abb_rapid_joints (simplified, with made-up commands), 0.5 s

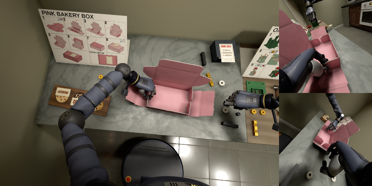R joints 25 64 -34 102 104 -68 -65, 441 -276 138, 2 10 -99, 14 98 10, 11, tips 18 28 107, 18 66 107, 6 44 74, -10 40 66, -21 39 60. L joints 49 36 -68 74 111 -69 -64, 471 118 48, -30 -15 -94, -4 99 -15, 0, tips 15 -40 124, 24 -52 125, 6 -53 126, -10 -43 56, -21 -42 51. Torso joints 844. Base. Camera 245 155 947, 26 1 -97, 10 -100 1
T_ROB_R: MoveAbsJ [25.3,63.8,-33.6,102.0,103.8,-67.6,-64.6], v10, fine, tool0;
T_ROB_R: g_MoveTo 11.4;
T_ROB_R: Set_thumb [17.6,28.4,106.6];
T_ROB_R: Set_index [17.7,65.9,107.3];
T_ROB_R: Set_middle [6.3,43.6,74.3];
T_ROB_R: Set_ring [-9.7,39.9,66.3];
T_ROB_R: Set_little [-21.0,39.4,59.8];
T_ROB_L: MoveAbsJ [49.2,36.4,-68.2,73.5,110.8,-68.5,-64.5], v10, fine, tool0;
T_ROB_L: g_MoveTo 0.0;
T_ROB_L: Set_thumb [15.4,-39.6,123.7];
T_ROB_L: Set_index [23.5,-51.8,125.1];
T_ROB_L: Set_middle [5.7,-52.9,125.6];
T_ROB_L: Set_ring [-9.9,-43.1,55.8];
T_ROB_L: Set_little [-21.5,-41.7,50.6];
Set_torso [844.2];
Set_base [0.0,0.0,0.0];

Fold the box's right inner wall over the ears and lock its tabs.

T_ROB_R: MoveAbsJ [25.7,63.4,-33.8,101.5,103.6,-67.9,-64.6], v10, fine, tool0;
T_ROB_R: g_MoveTo 96.0;
T_ROB_R: Set_thumb [17.0,-11.1,123.2];
T_ROB_R: Set_index [21.1,105.1,124.3];
T_ROB_R: Set_middle [6.2,103.2,125.5];
T_ROB_R: Set_ring [-10.5,40.0,66.4];
T_ROB_R: Set_little [-21.7,39.4,59.8];
T_ROB_L: MoveAbsJ [49.1,35.5,-68.6,71.5,110.7,-69.0,-65.0], v20, fine, tool0;
T_ROB_L: Set_thumb [15.2,-56.4,117.2];
T_ROB_L: Set_index [21.2,-42.6,121.2];
T_ROB_L: Set_middle [5.2,-42.4,119.8];
T_ROB_L: Set_ring [-10.1,-43.3,55.6];
T_ROB_L: Set_little [-21.6,-41.8,51.2];
